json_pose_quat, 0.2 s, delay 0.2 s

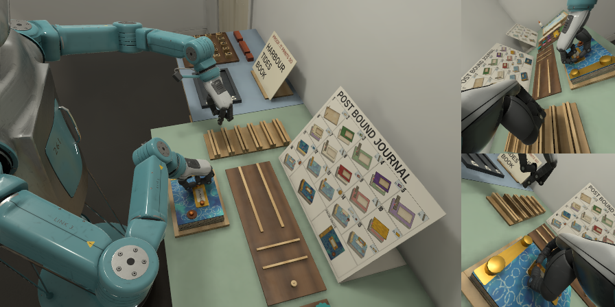R 472 -111 46, 0 0 -100, 99 17 0, 1, tips 18 34 105, 19 57 108, 6 45 65. L 580 73 114, 0 0 -100, -47 88 0, 0, tips 21 -44 80, 18 -48 125, 6 -44 75. Base. Camera 425 -648 781, 17 65 -74, 97 -25 1
{"right": {"position": [0.472, -0.111, 0.046], "rotation": [0.000, -0.644, -0.765, 0.003], "gripper": 0.001, "thumb": [0.018, 0.034, 0.105], "index": [0.019, 0.057, 0.108], "middle": [0.006, 0.045, 0.065]}, "left": {"position": [0.580, 0.073, 0.114], "rotation": [0.001, -0.244, 0.970, 0.002], "gripper": 0.000, "thumb": [0.021, -0.044, 0.080], "index": [0.018, -0.048, 0.125], "middle": [0.006, -0.044, 0.075]}, "base": [0.000, 0.000, 0.000]}

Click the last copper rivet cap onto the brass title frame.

{"right": {"position": [0.472, -0.111, 0.043], "index": [0.019, 0.058, 0.107], "middle": [0.006, 0.045, 0.066]}}
